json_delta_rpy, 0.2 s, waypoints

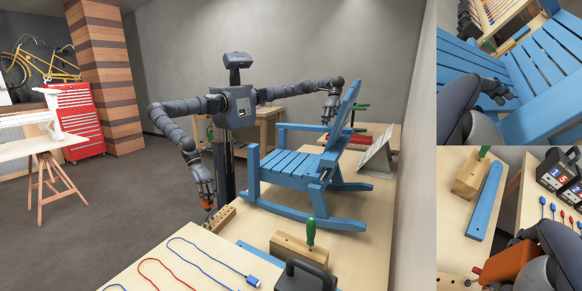R 428 -562 211, -1 -1 -100, 100 -5 -1, 37, tips 19 20 124, 20 71 126, 4 73 125, -13 67 123, -28 67 109. L 564 183 397, 1 0 -100, -20 98 0, 74, tips 15 -2 124, 24 -91 126, 6 -91 125, -10 -40 66, -21 -39 60. Base. Camera 1070 -1007 664, -74 60 -30, 65 76 -7

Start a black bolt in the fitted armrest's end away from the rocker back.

{"right": {"position": {"x": -1.1, "y": 0.1, "z": -2.7}, "rotation": {"roll": 0.0, "pitch": 0.3, "yaw": 0.0}, "grip": 0.23, "thumb": {"thumb_x": -0.6, "thumb_y": 30.5, "thumb_z": -9.9}, "index": {"index_x": 0.6, "index_y": -16.0, "index_z": -4.0}, "middle": {"middle_x": 0.2, "middle_y": -14.4, "middle_z": -5.1}, "ring": {"ring_x": 0.2, "ring_y": 0.6, "ring_z": 0.1}, "little": {"little_x": 0.1, "little_y": -0.1, "little_z": 0.0}}, "left": {"position": {"x": 0.3, "y": -0.1, "z": 0.0}, "grip": 0.76, "thumb": {"thumb_x": -0.1, "thumb_y": -0.3, "thumb_z": 0.0}, "index": {"index_x": 0.0, "index_y": 0.1, "index_z": 0.0}, "middle": {"middle_x": 0.0, "middle_y": 0.2, "middle_z": 0.0}, "ring": {"ring_x": 0.0, "ring_y": -0.1, "ring_z": 0.1}, "little": {"little_x": 0.0, "little_y": 0.0, "little_z": -0.1}}}
